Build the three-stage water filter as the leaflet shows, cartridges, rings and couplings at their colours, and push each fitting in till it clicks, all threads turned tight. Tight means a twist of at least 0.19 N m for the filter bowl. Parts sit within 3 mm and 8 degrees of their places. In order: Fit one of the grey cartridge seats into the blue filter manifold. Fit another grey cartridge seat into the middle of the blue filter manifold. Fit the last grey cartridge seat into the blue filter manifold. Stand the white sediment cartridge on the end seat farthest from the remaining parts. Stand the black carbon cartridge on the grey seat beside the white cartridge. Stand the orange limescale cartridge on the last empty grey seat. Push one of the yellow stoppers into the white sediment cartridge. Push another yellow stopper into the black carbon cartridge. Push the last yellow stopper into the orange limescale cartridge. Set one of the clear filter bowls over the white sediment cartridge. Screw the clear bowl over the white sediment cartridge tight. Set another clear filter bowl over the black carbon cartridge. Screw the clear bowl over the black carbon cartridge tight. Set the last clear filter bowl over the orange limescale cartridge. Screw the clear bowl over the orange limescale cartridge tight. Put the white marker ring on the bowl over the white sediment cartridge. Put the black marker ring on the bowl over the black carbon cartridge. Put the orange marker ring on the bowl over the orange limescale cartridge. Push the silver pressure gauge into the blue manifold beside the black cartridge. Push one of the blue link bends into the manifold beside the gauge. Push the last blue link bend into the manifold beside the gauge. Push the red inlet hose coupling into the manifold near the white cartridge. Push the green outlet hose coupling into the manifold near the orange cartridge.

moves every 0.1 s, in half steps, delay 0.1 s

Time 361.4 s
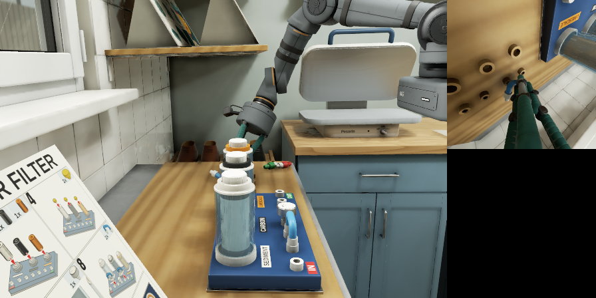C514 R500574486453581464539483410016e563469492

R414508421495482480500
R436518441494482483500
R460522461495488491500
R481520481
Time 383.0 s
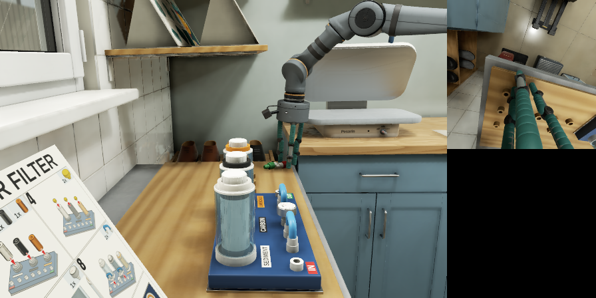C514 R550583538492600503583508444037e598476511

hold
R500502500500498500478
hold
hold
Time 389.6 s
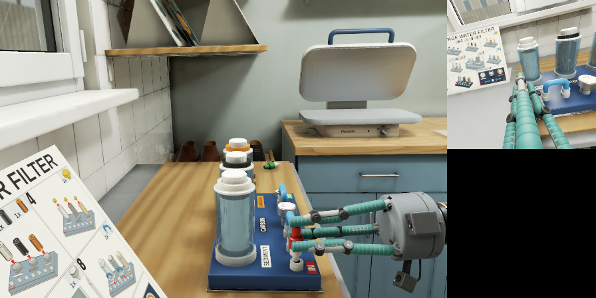C514 R527565380400506500497450586026e621510400

R500502500
hold
R499502498
R501502497
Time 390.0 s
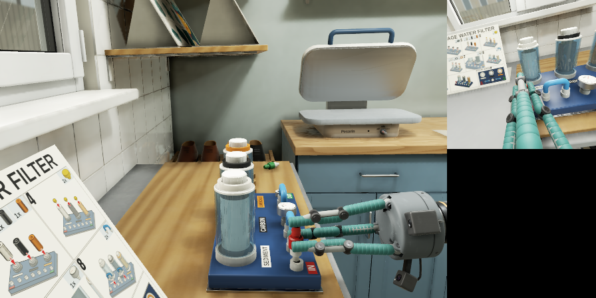C514 R527565380400506500497449586026e620509400

R503502498
R504502500
R504502502
R500500507
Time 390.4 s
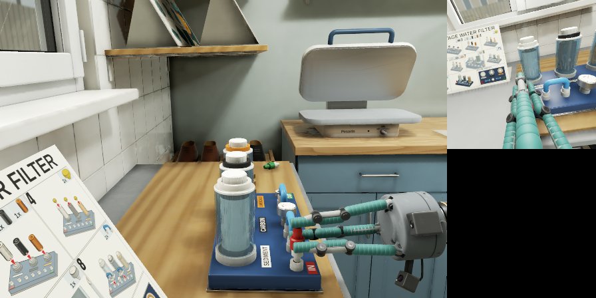C514 R527565380400507500497450586026e621509400

R495500508
R493502504
R494502501
R496502498
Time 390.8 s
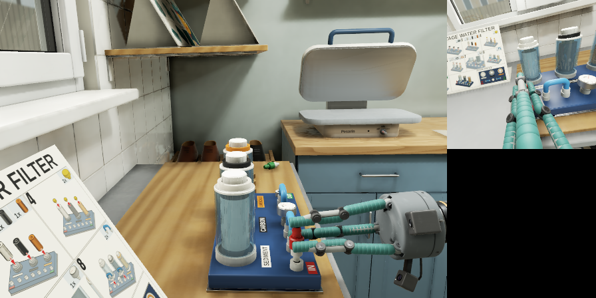C514 R527565380400507500497450586026e620509400

R501502497
R504500500
R506500501
R504500507
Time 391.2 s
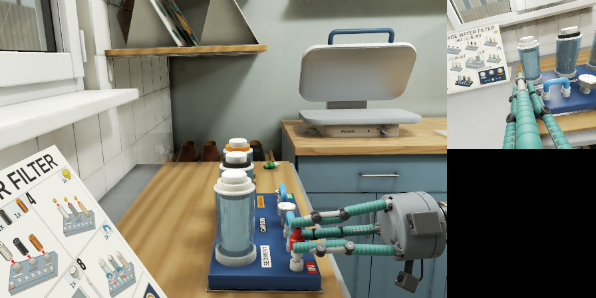C514 R527565380400507501497450586026e621509400

R498502508
hold
R497502502
R498502497
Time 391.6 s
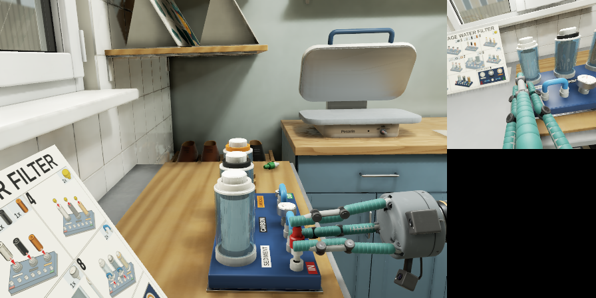C514 R527565380400507500497450586026e620509400

hold
hold
R499502498
R496502500
R492502502499498503500
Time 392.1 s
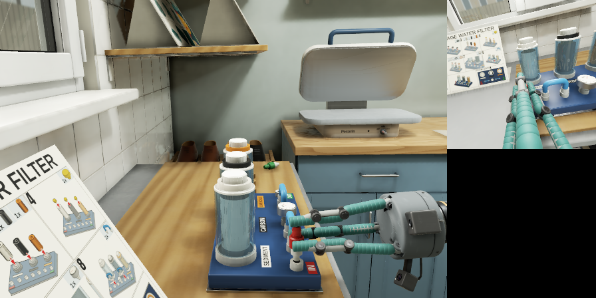C514 R527565380400507500497449586026e620509400

R490502506500498504500
R488502507500500504500
R488500507500500504500
R491502505
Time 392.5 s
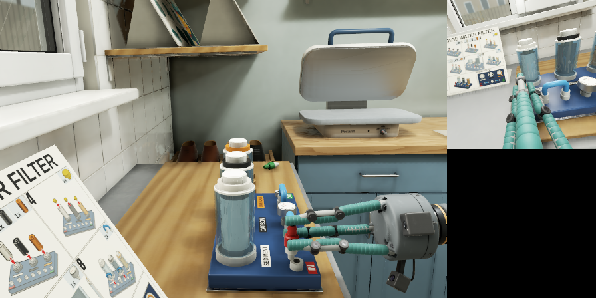C514 R525565381400503500498449586026e620511402

R497504502
R500504500
R502504499
R502504499
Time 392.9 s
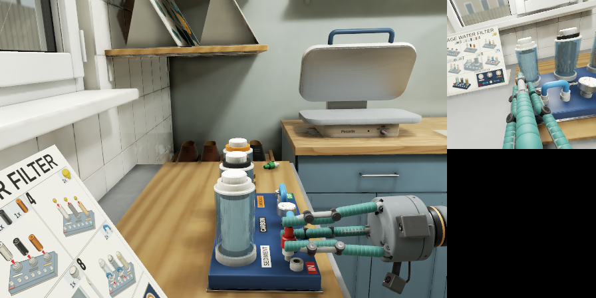C514 R524566382400503500498449586026e620513403

R500506500
hold
hold
hold
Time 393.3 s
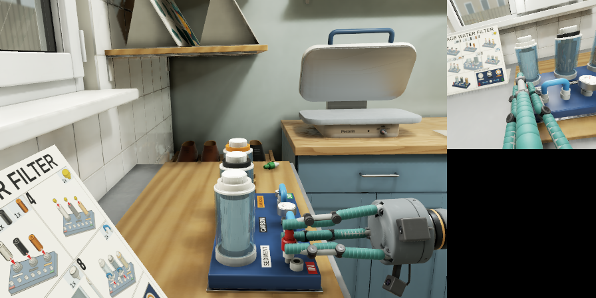C514 R525567382400503500498449586026e620515403

R500500500
R500504500
R500510500
R500512500
R500512500
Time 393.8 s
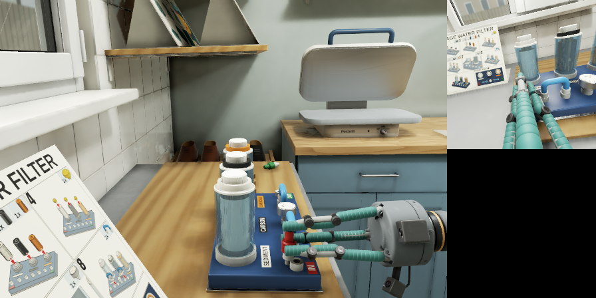C514 R525568382400502500499449586026e621516404

R500516500
R500520500
hold
hold
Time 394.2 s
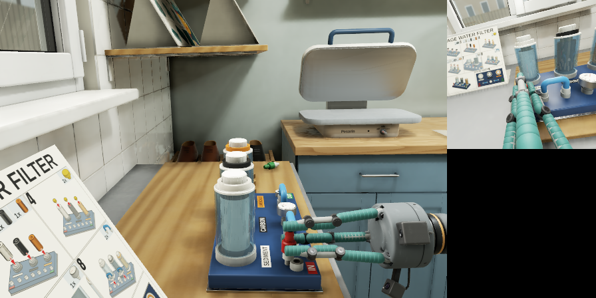C514 R525568382400501500500450587026e622519405

hold
R499524498
R499528498
R499530498
R499534498
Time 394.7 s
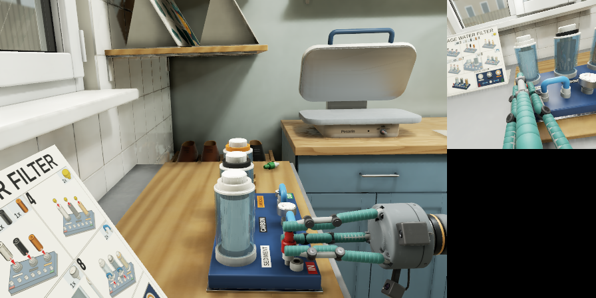C514 R524568382400500500500450587026e622521405

R502534499
hold
hold
R502532499
